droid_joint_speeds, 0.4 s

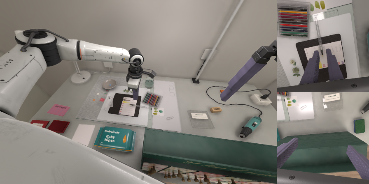R joints 123 47 -95 108 -63 101 -117, 390 -201 399, 0 0 -100, 0 -100 0, 128. L joints 91 35 -107 90 -89 75 -27, 498 180 131, 0 1 -100, -99 -14 0, 19. Torso joints 396. Base. Head 21 49. Camera 143 28 612, 62 24 -75, 36 -93 0

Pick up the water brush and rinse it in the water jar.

[0.00, 0.00, 0.00, -0.01, 0.00, 0.00, 0.00, 0.00, -0.01, -0.02, -0.03, -0.04, 0.02, -0.03, 0.00, 0.85, -0.002, 0.000, 0.000, 0.000, 0.00, 0.00]
